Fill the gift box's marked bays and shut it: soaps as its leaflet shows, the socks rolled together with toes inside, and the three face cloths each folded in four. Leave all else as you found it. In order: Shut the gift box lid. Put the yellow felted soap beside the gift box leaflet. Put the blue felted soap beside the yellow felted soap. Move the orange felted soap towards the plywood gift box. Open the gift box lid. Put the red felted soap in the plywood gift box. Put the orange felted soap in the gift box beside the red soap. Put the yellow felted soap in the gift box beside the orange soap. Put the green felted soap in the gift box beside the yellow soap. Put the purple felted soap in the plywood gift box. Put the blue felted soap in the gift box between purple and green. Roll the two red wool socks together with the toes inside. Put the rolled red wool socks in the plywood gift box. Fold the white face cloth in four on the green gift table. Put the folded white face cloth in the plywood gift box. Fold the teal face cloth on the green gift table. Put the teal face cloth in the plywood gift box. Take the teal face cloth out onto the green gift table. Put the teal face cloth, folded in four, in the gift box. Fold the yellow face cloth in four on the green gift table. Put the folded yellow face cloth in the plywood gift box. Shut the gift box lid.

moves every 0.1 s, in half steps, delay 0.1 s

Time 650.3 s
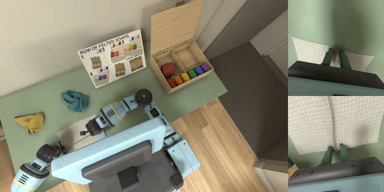C571 R457757272500600500448500586024e522697312 L404759240500600500448500586024e375703169

R500504500500500500497
L498506501500500500497
R501506502499500498497
L500506500500500500497
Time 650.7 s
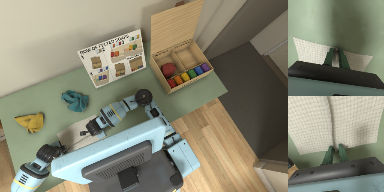C571 R457757272500600501448499585018e522697312 L404759240500600500449500586019e375703169

R500506500499500498497
L499506498500500500497
R500506500500500500497
L500506500500500500497
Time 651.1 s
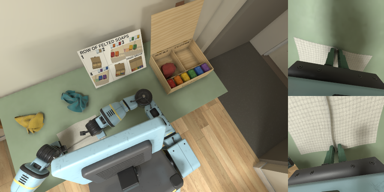C571 R457757272500600500448500585013e522697312 L404759240500600500449500586013e375703168

R500506500500500500497
L498506501500500500497
R501504502499500498497
L499506498500500500497
